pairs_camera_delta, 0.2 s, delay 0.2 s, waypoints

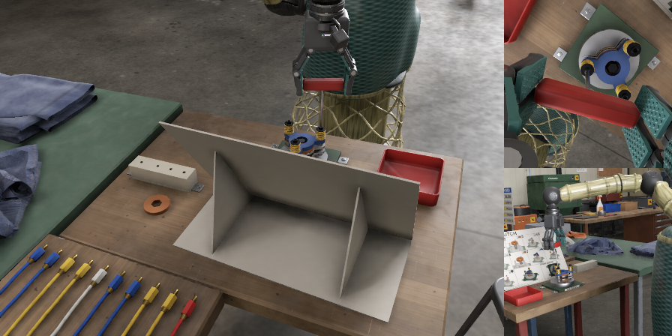R 146 -170 916, 6 78 62, -99 0 10, 83. Camera 658, -7 -78 -62

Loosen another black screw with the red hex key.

position x=+4 y=+0 z=+0 rotation rx=-1.4 ry=-18.7 rz=-15.7 grip=-10
